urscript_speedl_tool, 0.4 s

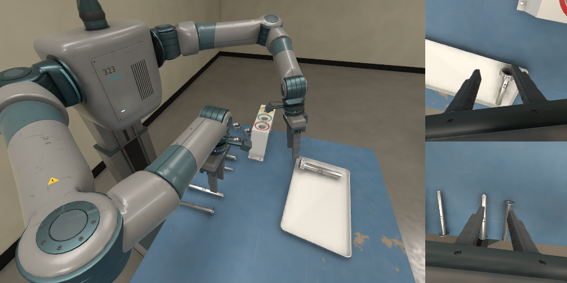R -8 541 383, -1 100 0, -40 0 -92, 47. L 303 561 547, 16 97 -19, 7 18 98, 63. Base. Camera 690, -3 68 74, 100 4 0

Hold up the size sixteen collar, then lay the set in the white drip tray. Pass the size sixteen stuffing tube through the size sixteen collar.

speedl(in_tool([-0.005, 0.014, 0.019, 0.01, 0.02, -0.04]), a=5) # right
rq_move(162) # right
speedl(in_tool([0.070, -0.019, -0.104, 0.31, 0.45, -0.43]), a=5) # left
rq_move(129) # left
set_base([0.000, 0.000, 0.000])
